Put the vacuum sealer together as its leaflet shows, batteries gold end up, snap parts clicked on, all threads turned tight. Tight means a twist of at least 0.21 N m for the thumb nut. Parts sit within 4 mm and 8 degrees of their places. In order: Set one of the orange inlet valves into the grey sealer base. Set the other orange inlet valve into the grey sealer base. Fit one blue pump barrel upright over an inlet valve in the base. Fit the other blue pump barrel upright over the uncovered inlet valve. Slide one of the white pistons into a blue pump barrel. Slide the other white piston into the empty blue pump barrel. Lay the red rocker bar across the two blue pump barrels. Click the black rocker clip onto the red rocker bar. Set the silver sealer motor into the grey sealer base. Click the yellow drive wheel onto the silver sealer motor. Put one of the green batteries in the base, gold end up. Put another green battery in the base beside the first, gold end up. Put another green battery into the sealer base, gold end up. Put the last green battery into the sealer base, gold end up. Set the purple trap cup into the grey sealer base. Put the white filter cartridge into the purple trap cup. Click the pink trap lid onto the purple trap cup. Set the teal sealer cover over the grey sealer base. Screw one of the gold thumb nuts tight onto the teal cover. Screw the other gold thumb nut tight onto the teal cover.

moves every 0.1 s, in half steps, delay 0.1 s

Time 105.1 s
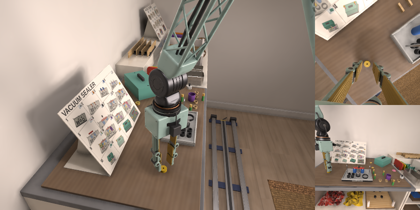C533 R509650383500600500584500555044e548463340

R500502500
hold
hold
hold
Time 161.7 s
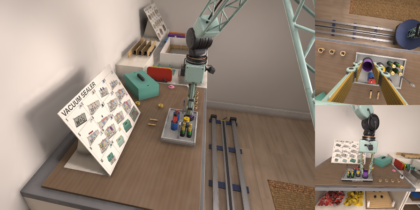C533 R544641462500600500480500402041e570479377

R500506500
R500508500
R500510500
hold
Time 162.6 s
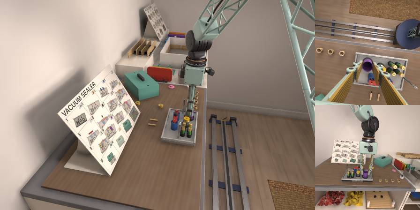C533 R543644462500600500480500402041e569480379

R500506500500500500510
hold
hold
hold
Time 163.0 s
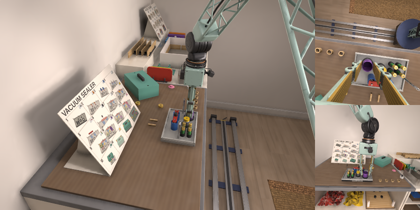C533 R543645462500600500480500402051e569480379

hold
hold
R500484500
R500466500
R500442500
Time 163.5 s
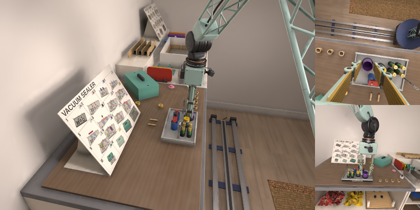C533 R543641462500600500480500402051e569479377

R500428508
R500420535
R499426566498500499476
R497440595
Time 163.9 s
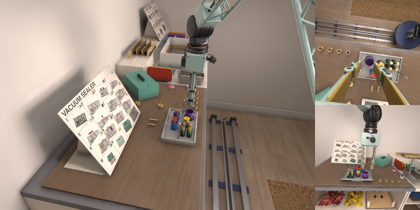C533 R543626469500600501480500402051e571476374

R496452603
R496472589
R498494564
R499512533
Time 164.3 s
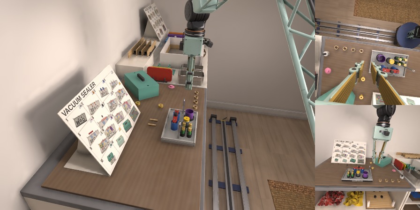C533 R542619486500600498480498402027e571484385

R500524513
R499518502
hold
hold
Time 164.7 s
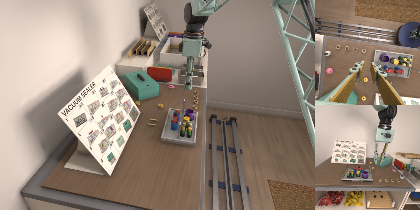C533 R542622488500600499480499402027e570486386

hold
B500497500
B501489500
B501477500
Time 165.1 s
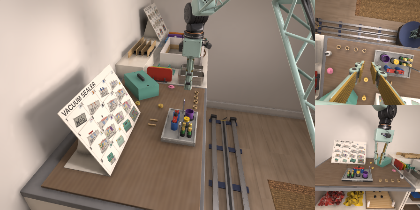C533 R543622489500600500480500402027e571485387

B500464500
B501453501
B502446501
B501440501
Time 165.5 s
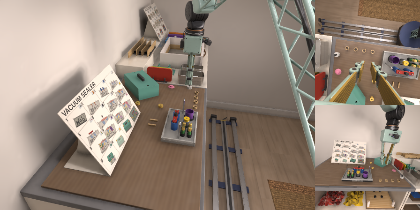C533 R545622504500600500480500402027e573485399

B501437500
B501437500
B501439501
B501444501
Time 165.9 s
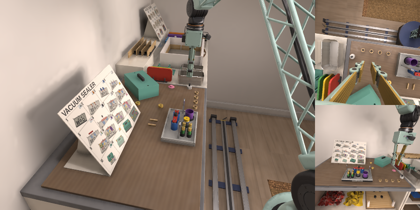C533 R551622532500600500480500402027e579485430

B501451501
B501461500
B501472500
B500485500
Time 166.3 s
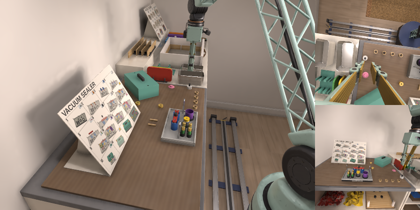C533 R554622550500600499480499402027e583486448

hold
hold
hold
hold
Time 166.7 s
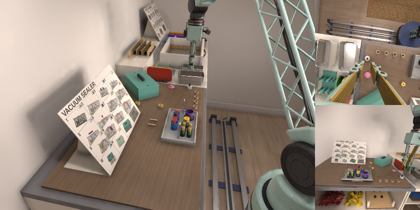C533 R554622550500600500480500402027e583486449

hold
hold
R502512501
R502526499
R506552500
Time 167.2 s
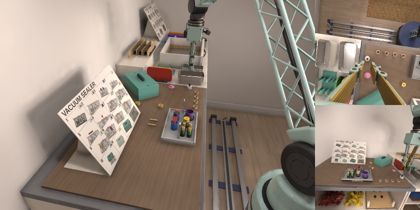C533 R555624550500600500480500402027e583486449

R509570498
R511582499
R509578498
R506558500502502501500
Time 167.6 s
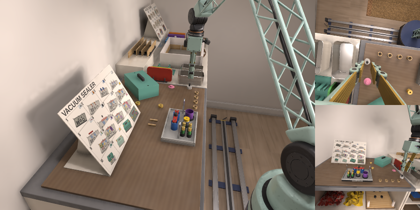C533 R557640550500600499480499402027e582491455

R504536499
R502514499
hold
hold
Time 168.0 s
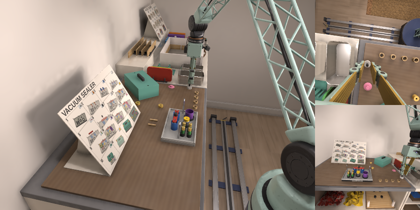C533 R557645550500600500479500402027e582493456

hold
hold
R500506500
R500512500
R500516500
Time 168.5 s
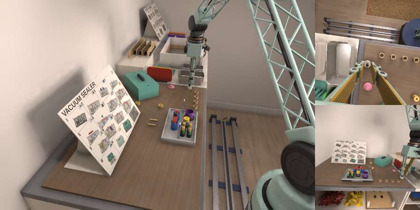C533 R557645550500600500479500402027e582493457

R502514501
R502510501
R500506500
hold
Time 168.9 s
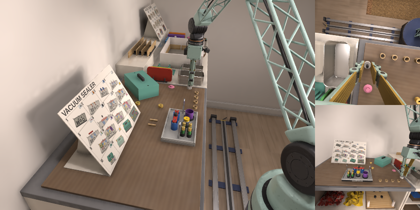C533 R557648550500600500479500402027e582494458

R500500500500500500482
hold
hold
hold
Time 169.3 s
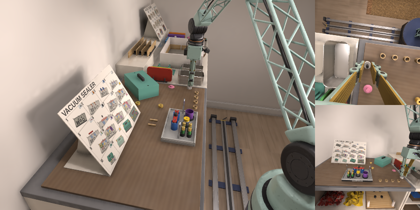C533 R557648550500600500479500402015e582494458

hold
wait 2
R500500500500500500497
hold
hold
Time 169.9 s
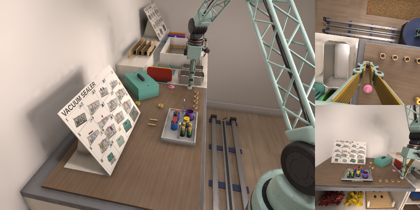C533 R557648550500600500479500402011e582494458

hold
hold
R500488500
R501474498
R501460490
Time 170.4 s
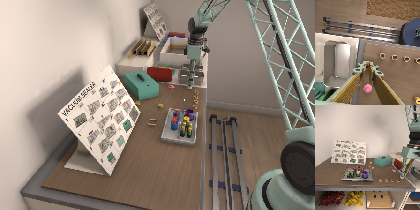C533 R557647550500600500479500402010e582494457

R502458478
R507460448
R511466416
R514472391
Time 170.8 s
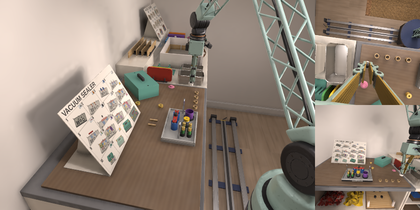C533 R559638540500600501479501402010e584484447

R514476383
R511476378
R504478376
R495478375
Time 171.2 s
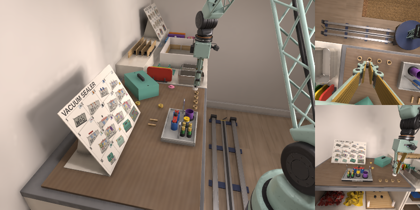C533 R561633515499600502479502402010e587470429

R487478377
R475476380
R467478381
R458478383
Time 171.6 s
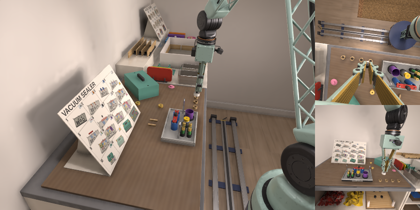C533 R558629493500600503479502402010e587462415

R455480386
R454482394
R459488408
R468500432
